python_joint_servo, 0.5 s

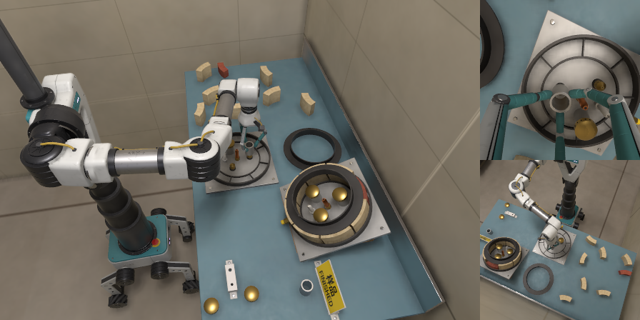R joints 88 12 -97 86 87 -82 -98, 602 64 92, 0 1 -100, -99 13 0, 32, tips 0 -21 199, 20 12 199, -20 12 199. Torso joints 376. Base. Camera 447 -791 1086, 8 62 -78, 98 -18 -4
arm.servo_j([1.527, 0.205, -1.687, 1.497, 1.513, -1.432, -1.709])
arm.gripper.move(0.032)
arm.move_thumb(0.000, -0.021, 0.199)
arm.move_index(0.020, 0.012, 0.199)
arm.move_middle(-0.020, 0.012, 0.199)
torso.move(0.376)
base.move(0.000, 0.000, 0.000)

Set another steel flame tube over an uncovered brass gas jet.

arm.servo_j([1.496, 0.184, -1.706, 1.458, 1.494, -1.418, -1.722])
arm.gripper.move(0.018)
arm.move_thumb(0.000, -0.009, 0.195)
arm.move_index(0.004, 0.002, 0.194)
arm.move_middle(-0.004, 0.002, 0.194)
